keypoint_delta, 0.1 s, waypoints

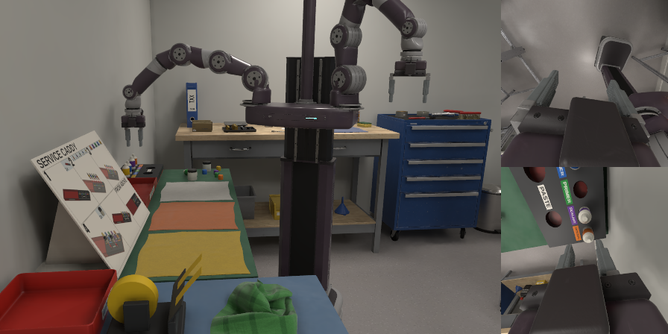R -508 302 1757, -1 100 0, -99 -1 -11, 42. L 526 76 1365, 1 100 0, -93 1 36, 94. Base. Camera 431, 0 22 97, 100 -1 0

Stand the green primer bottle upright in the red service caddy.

R509488499500499499500499499 L502500500498500500498501501 B500499501
